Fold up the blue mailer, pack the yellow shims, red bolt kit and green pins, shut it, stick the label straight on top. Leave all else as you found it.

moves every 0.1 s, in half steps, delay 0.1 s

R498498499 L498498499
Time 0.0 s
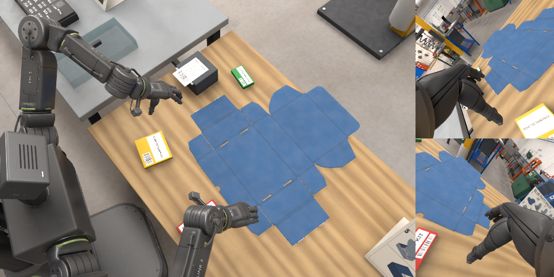C564 R508764319500600500591500541080t513490603i518589604m503590605r489590602l476588586e462723237 L455754404500600500409500458081t513510603i518411604m503410605r489410602l476412586e370706437

R498496499 L498496499
R498488499e501490502 L498490499e502490501
R498478499e501478502 L498478499e502478501
R498466499e501466502 L498466499e502466501
R498454499e501456502 L496454499e502456501
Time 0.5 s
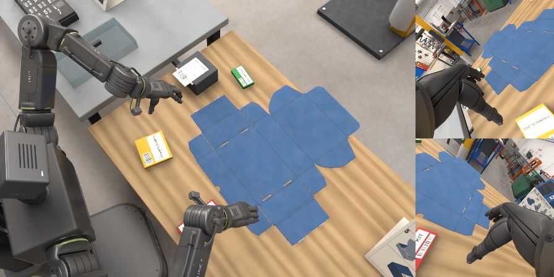C564 R508763319500600500591500541080t513490603i518589604m503590605r489590602l476588586e462722237 L455753404500600500409500458081t513510603i518411604m503410605r489410602l476412586e370704437

R498444499e501448502 L496444499e500450500
R498436501e501444502 L498436499e501446498
R496436501e499444502 L498436499e501446498
R496440499e501446502 L498442499e501448498
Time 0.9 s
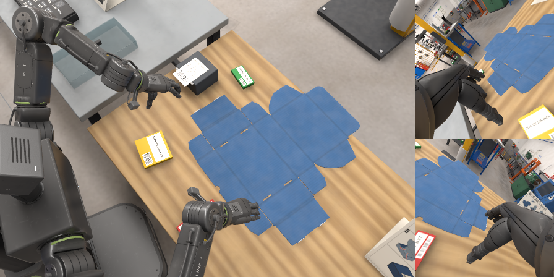C564 R508755319500600500591500541080t513490603i518589604m503590605r489590602l476588586e462714237 L455745404500600500409500458081t513510603i518411604m503410605r489410602l476412586e370696437

R498448499e502450501 L498448499e502450501
R498448499e501450502 L498448499e502450501
R498450499e501450502 L498450499e502450501
R498448499e501448502 L498448501e502450501
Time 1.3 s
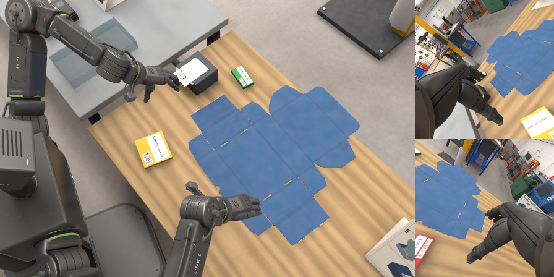C564 R508744319500600500591500541080t513490603i518589604m503590605r489590602l476588586e462705237 L455734404500600500409500458081t513510603i518411604m503410605r489410602l476412586e370687436

R498448499e501448502 L498448501e502448501
R498446499e501446502 L498446499e502448501
R498448499e501448502 L498448499e502448501
R498446499e501448502 L498446499e502448501
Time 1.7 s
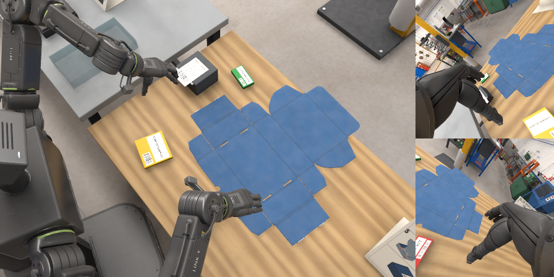C564 R508735319500600500591500541080t513490603i518589604m503590605r489590602l476588586e462696237 L455725404500600500409500458081t513510603i518411604m503410605r489410602l476412586e370678437

R498446499e501448502 L498446499e502448501
R496448499e502448501 L496448499e502448501
R496446499e501446502 L496446499e502446501
R496446499e501446502 L496446499e502446501
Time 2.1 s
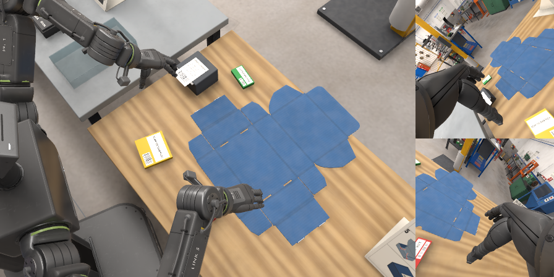C564 R508727319500600500591500541080t513490603i518589604m503590605r489590602l476588586e462687237 L455716404500600500409500458081t513510603i518411604m503410605r489410602l476412586e370669437

R498444499e501446502 L498446499e502446499
R498446499e501448502 L498448499e502448499
R498446501e501448502 L498448499e502448499
R498448501e501448502 L498446499e502448501
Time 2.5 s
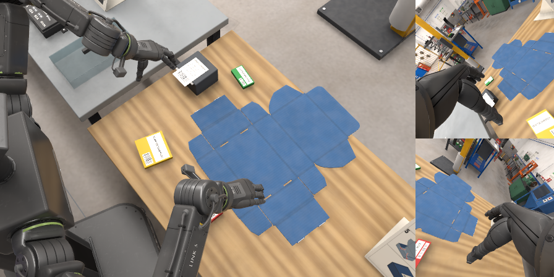C564 R508717319500600500591500541080t513490603i518589604m503590605r489590602l476588586e462678237 L455707404500600500409500458081t513510603i518411604m503410605r489410602l476412586e370660437

R498450499e501448502 L498448499e502448501
R498456499e502450501 L498454501e502450501
R496464499e502458501 L496466501e503456503
R496476499e502472501 L496478499e504472501
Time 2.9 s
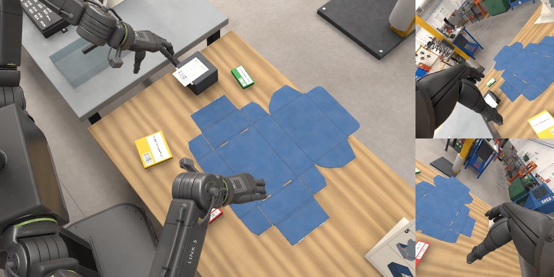C564 R508709319500600500591500541080t513490603i518589604m503590605r489590602l476588586e462669237 L455699404500600500409500458081t513510603i518411604m503410605r489410602l476412586e370651436

hold
L498496499
hold
hold
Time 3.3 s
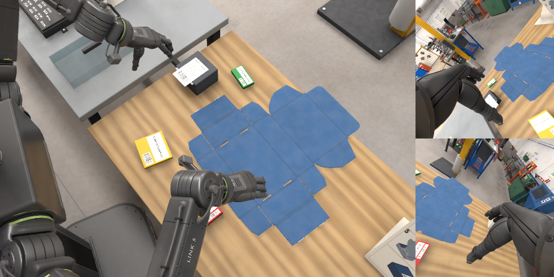C564 R508706319500600500591500541080t513490603i518589604m503590605r489590602l476588586e462666237 L455696404500600500409500458081t513510603i518411604m503410605r489410602l476412586e370648437

hold
B502499500
B507494502
B516487505
B525480507
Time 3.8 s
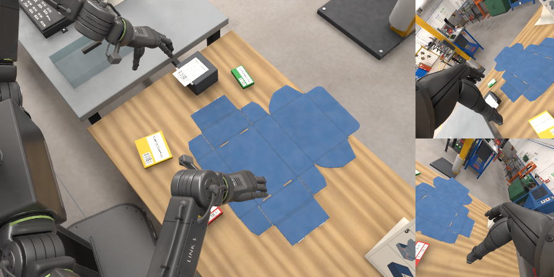C564 R509706319500600500591500541080t513490603i518589604m503590605r489590602l476588586e464666236 L455696404500600500409500458081t513510603i518411604m503410605r489410602l476412586e371648436

B533474509
B540469511
B545465512
B548462513
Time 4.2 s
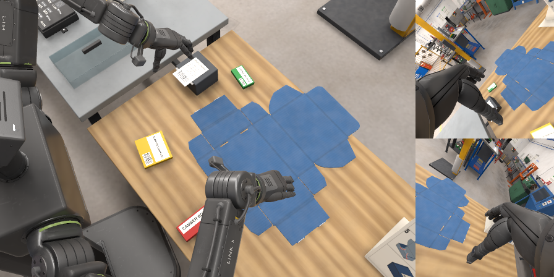C564 R527706318500600500590500544080t513490603i518589604m503590605r489590602l476588586e484666235 L471696402500600500410500456081t513510603i518411604m503410605r489410602l476412586e386648432

B550461514
B551460514
B550461513
B547464513
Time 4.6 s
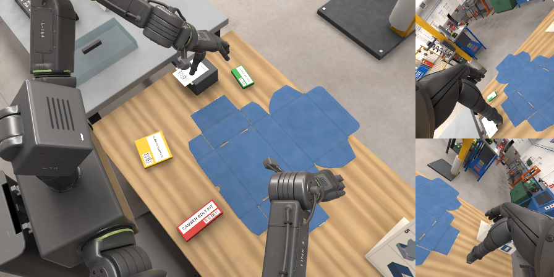C564 R554706319500600500588500548080t513490603i518589604m503590605r489590602l476588586e514666234 L495696400500600500412500452081t513510603i518411604m503410605r489410602l476412586e408648427

B542468511
B535472510
B528478508
B520484505
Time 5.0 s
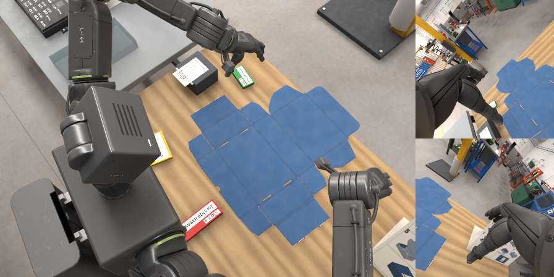C564 R578707320499600500586501551080t513490603i518589604m503590605r489590602l476588586e540666233 L516697399499600500414500449081t513510603i518411604m503410605r489410602l476412586e427648423

B511491503
hold
hold
hold
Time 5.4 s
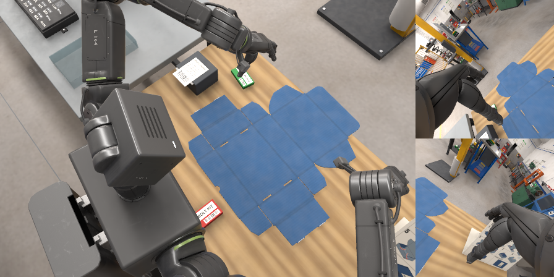C564 R584706320499600500586500552080t513490603i518589604m503590605r489590602l476588586e548665233 L522696399500600500415500448081t513510603i518411604m503410605r489410602l476412586e432648422

hold
hold
hold
hold
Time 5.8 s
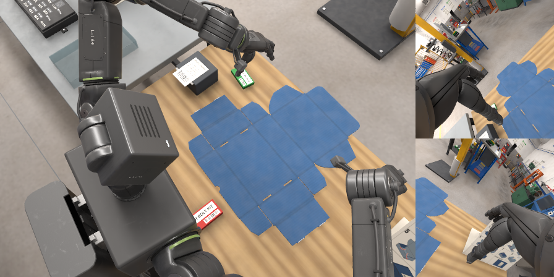C564 R584706321500600500586500552080t513490603i518589604m503590605r489590602l476588586e548666234 L521696399500600500415500448081t513510603i518411604m503410605r489410602l476412586e433648422

hold
hold
hold
hold
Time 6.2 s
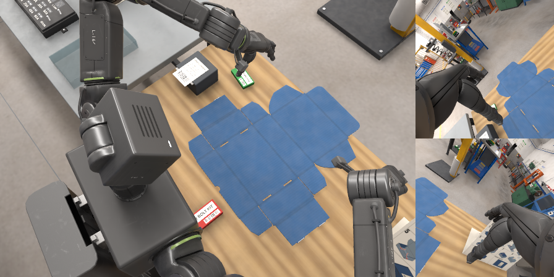C564 R584706320500600500586500552080t513490603i518589604m503590605r489590602l476588586e548666234 L521696399500600500415500448081t513510603i518411604m503410605r489410602l476412586e433648422

R500500500
hold
R496498498 E504506
E516525
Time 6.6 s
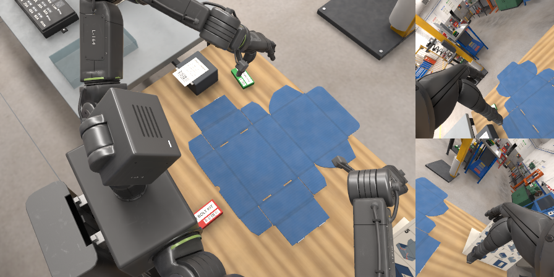C564 R584706321500600500586500552080t513490603i518589604m503590605r489590602l476588586e548666234 L521696399500600500415500448081t513510603i518411604m503410605r489410602l476412586e433648422

E530546
E535555
E528543
hold
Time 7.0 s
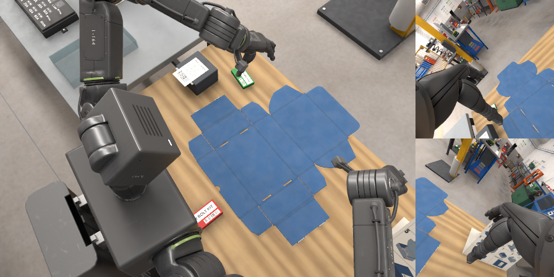C564 R584706320500600500586500552080t513490603i518589604m503590605r489590602l476588586e548666234 L521696399500600500415500448081t513510603i518411604m503410605r489410602l476412586e433648422

hold
hold
hold
hold
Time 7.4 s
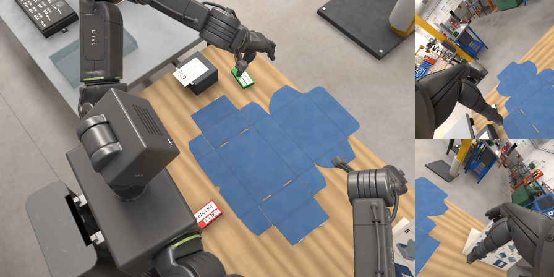C564 R584706320500600500586500552080t513490603i518589604m503590605r489590602l476588586e548666234 L521696399500600500415500448081t513510603i518411604m503410605r489410602l476412586e433648422

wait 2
R497502501
R499508506498496499500
R495522516496488500500e512512514
R493538526494480499500e520520521
R492556537492472498500e526530530
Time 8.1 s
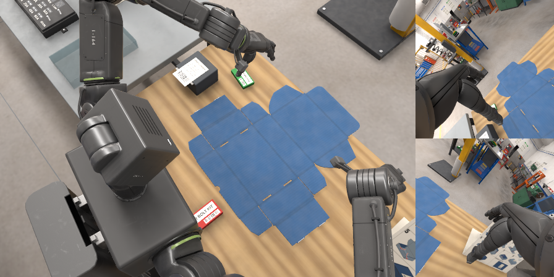C564 R584709322500600499584501555080t513490603i518589604m503590605r489590602l476588586e549666235 L521696399500600500415500448081t513510603i518411604m503410605r489410602l476412586e433648422

R488572547492466498500e532542536
R481588554491460499500e535554542
R473604561493454500500e537574543
R463618564496448500500e535588547
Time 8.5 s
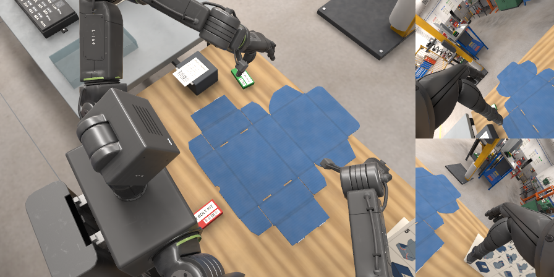C564 R582721330502600493570504571080t513490603i518589604m503590605r489590602l476588586e554672240 L521696399500600500415500448081t513510603i518411604m503410605r489410602l476412586e433648422

R451628566497444501500e531602542
R439636566502442501500e525612543
R428640564505444503500e513626536
R420640559510446503500e502636536
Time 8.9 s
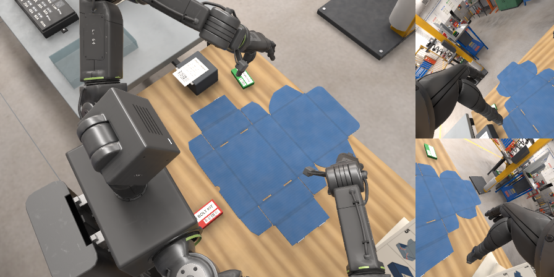C564 R574743342504600492544506590080t513490603i518589604m503590605r489590602l476588586e559688248 L521696399500600500415500448081t513510603i518411604m503410605r489410602l476412586e433648422

R412636552514450504500e487642525
R407632542519454504500e474642517
R405624533519460504500e461638507
R408614524520466503500e451630500
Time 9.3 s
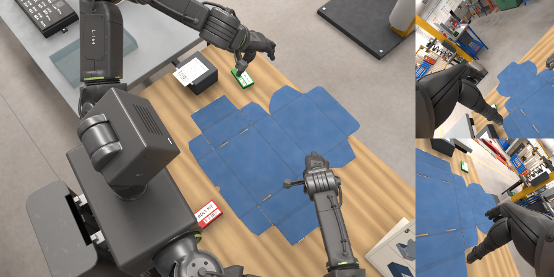C564 R559767351502600500516500599080t513490603i518589604m503590605r489590602l476588586e558711253 L521696399500600500415500448081t513510603i518411604m503410605r489410602l476412586e433648422

R414602518520472503500e444618496
R422590509518480501500e439606489
R431576502515484502500e440590487
R440564499513488501500e443574486
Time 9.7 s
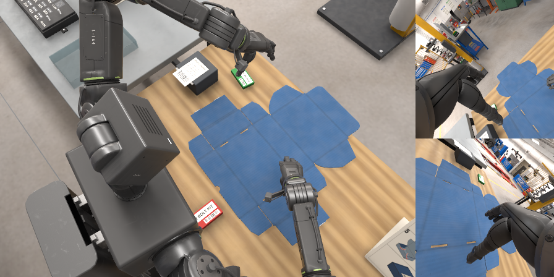C564 R545784354500599511500489599080t513490603i518589604m503590605r489590602l476588586e549732253 L521696399500600500415500448081t513510603i518411604m503410605r489410602l476412586e433648422

R453550497512492500500e452556487
R465536495e462540489
R477524495505498499500e476524493
Re488512497
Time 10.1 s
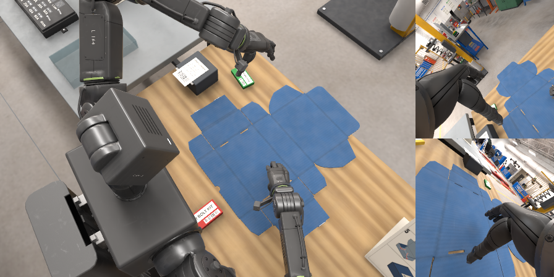C564 R537792354499599516495484599080t513490603i518589604m503590605r489590602l476588586e541743251 L521696399500600500415500448081t513510603i518411604m503410605r489410602l476412586e433648422

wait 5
R497498498
hold
hold
hold
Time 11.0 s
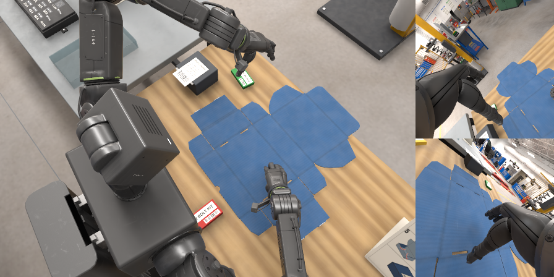C564 R536793354499598517495483598080t513490603i518589604m503590605r489590602l476588586e539744250 L521696399500600500415500448081t513510603i518411604m503410605r489410602l476412586e433648422

L492546498499512497500t500495501i500505501m500505500r500505500l500503502
L485594493500526496500t500490501i500510501m500511500r500511500l500508504
L481628493500536493500t500489501i500512501m500512500r500512500l500509504e486586550
L477636491501540491500t500487500i500512500m500512500r500512500l501509504e483598551
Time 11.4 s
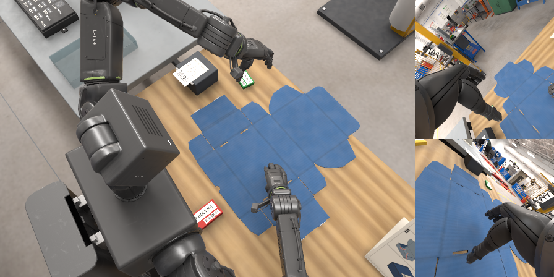C564 R536793354499598517495483598080t513490603i518589604m503590605r489590602l476588586e539744250 L520706399501600500410501456073t513504605i518419606m503418605r490417602l476417588e432651424

L477640491501540491500t500488500i500511500m500512500r500512500l501507502e483610548
L477640488501540491500t500496500i500501500m500501500r500506500l500506502e480616541
L477640488500540493500t501483499i500509500m500506500r500506500l500507501e478614533
R499498497 L477640488500540493500t500497500i500503500e476608525
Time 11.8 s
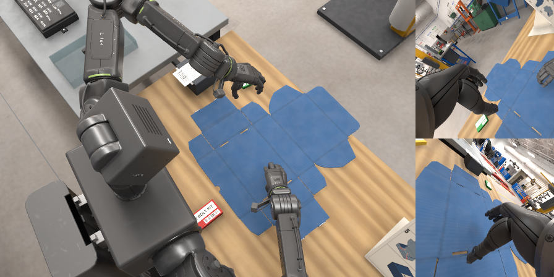C564 R536793354499598517495483598080t513490603i518589604m503590605r489590602l476588586e539744250 L517730397506600500403506478052t513493605i518428606m503427605r490429602l477426592e429669432

L477640491501540491500t500488499i500507500e479598515
L479642492501540491500t499504500i500500499
L479642492501540491500i500499500
L477642491501540491500e496574500
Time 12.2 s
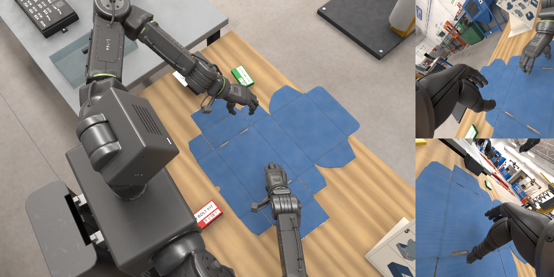C564 R536793354499598517495483598080t513490603i518589604m503590605r489590602l476588586e539744250 L514754396510599498401510502039t513485604i518434605m503432605r490432602l477430592e426686436

L477642491501540491500t500503500
L478642494501540491500
L479642492500540493500
L479634492500536493500
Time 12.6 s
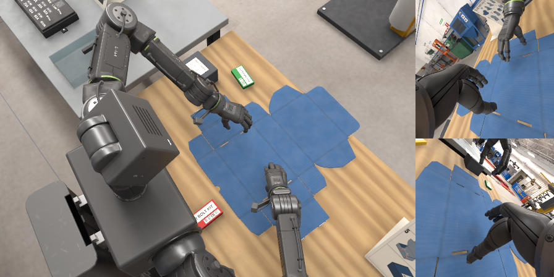C564 R536793354499598517495483598080t513490603i518589604m503590605r489590602l476588586e539745250 L511778395514599495404515525044t512489604i518432606m503432605r490432602l477430592e427698436

L483596494500526496500
hold
hold
L499502497
